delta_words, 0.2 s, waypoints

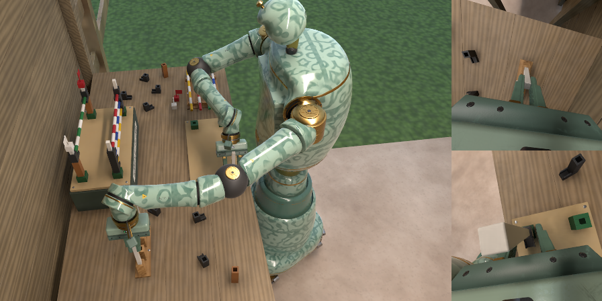R 27 1119 909, 6 86 -50, -99 0 -12, 37. L -263 1023 555, 1 99 -11, -99 0 -13, 11. Base. Camera 1188, 0 74 67, 100 0 0

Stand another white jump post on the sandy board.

R left 18 up 37 away 45 tipright 1 L up 67 away 1 ccw 1 close 5 B500500500
